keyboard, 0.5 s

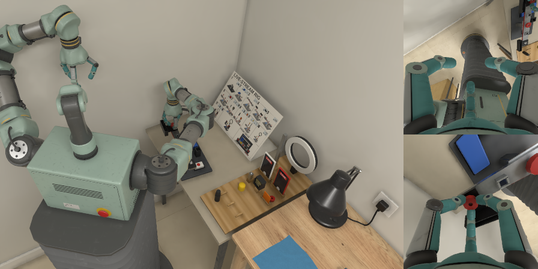R -78 1181 1162, 0 100 0, -65 0 -76, 22, tips 0 -19 146, 16 10 146, -16 10 145. L -408 769 965, 0 100 -1, 83 1 56, 59, tips 0 38 139, 32 -19 139, -32 -19 139. Base. Camera 1340, 4 73 68, 100 -6 0

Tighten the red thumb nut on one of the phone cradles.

R> e25 x15 index -1 1 0 middle -2 -2 1
